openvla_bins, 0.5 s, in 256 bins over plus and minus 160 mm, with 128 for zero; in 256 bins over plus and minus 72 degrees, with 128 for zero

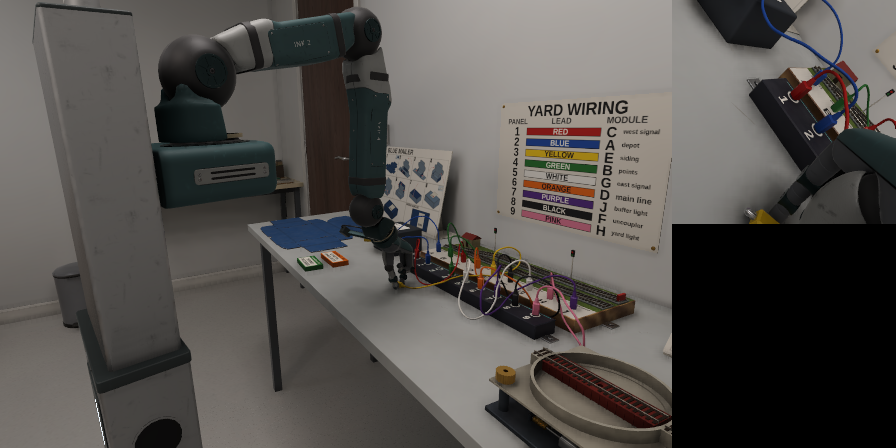R 158 145 1053, 8 97 22, 75 -20 63, 1, tips 14 34 124, 16 58 126, 7 43 73. Base. Camera 417, -4 -97 -24

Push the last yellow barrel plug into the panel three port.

128 129 127 157 162 151 0 128 128 128 128 128 128 128 128 128 128 128 128
